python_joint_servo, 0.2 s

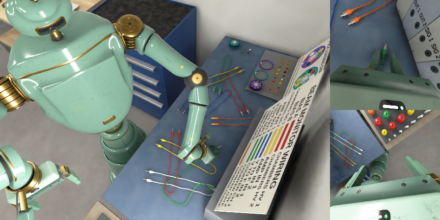R joints 120 48 -100 109 -108 115 -159, 419 -223 405, 0 0 -100, 0 -100 0, 110. L joints 70 27 -111 71 86 -108 4, 469 338 30, 3 68 -73, 100 -3 0, 28. Torso joints 427. Base. Camera 746 5 993, -52 23 -82, 55 83 -11
right.servo_j([2.095, 0.844, -1.749, 1.895, -1.893, 2.007, -2.773])
right.gripper.move(0.110)
left.servo_j([1.214, 0.473, -1.945, 1.243, 1.503, -1.890, 0.071])
left.gripper.move(0.028)
torso.move(0.427)
base.move(0.000, 0.000, 0.000)

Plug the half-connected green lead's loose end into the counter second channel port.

left.servo_j([1.209, 0.484, -1.942, 1.240, 1.490, -1.868, 0.052])
